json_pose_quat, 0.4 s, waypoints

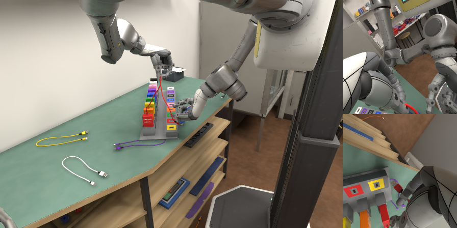R 403 120 955, 95 -14 -28, -14 59 -79, 11, tips 15 31 135, 16 70 136, 7 47 80, -11 44 71. L 442 110 1093, -20 -11 -97, 54 82 -20, 0, tips 19 -45 123, 20 -54 123, 7 -49 68, -11 -46 60. Base. Camera 127 865 1373, 33 -82 -48, -94 -35 -4
{"right": {"position": [0.403, 0.120, 0.955], "rotation": [0.509, -0.319, 0.733, -0.318], "gripper": 0.011, "thumb": [0.015, 0.031, 0.135], "index": [0.016, 0.070, 0.136], "middle": [0.007, 0.047, 0.080], "ring": [-0.011, 0.044, 0.071]}, "left": {"position": [0.442, 0.110, 1.093], "rotation": [0.080, -0.290, -0.950, 0.081], "gripper": 0.000, "thumb": [0.019, -0.045, 0.123], "index": [0.020, -0.054, 0.123], "middle": [0.007, -0.049, 0.068], "ring": [-0.011, -0.046, 0.060]}, "base": [0.000, 0.000, 0.000]}

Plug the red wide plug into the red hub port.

{"right": {"position": [0.401, 0.126, 0.952], "rotation": [0.511, -0.327, 0.724, -0.328], "gripper": 0.010, "index": [0.015, 0.071, 0.135], "middle": [0.007, 0.046, 0.080], "ring": [-0.011, 0.043, 0.070]}, "left": {"position": [0.450, 0.108, 1.094], "rotation": [0.070, -0.152, -0.982, 0.092], "thumb": [0.023, -0.077, 0.103], "index": [0.027, -0.026, 0.099], "ring": [-0.011, -0.046, 0.061]}, "base": [0.000, 0.000, 0.001]}
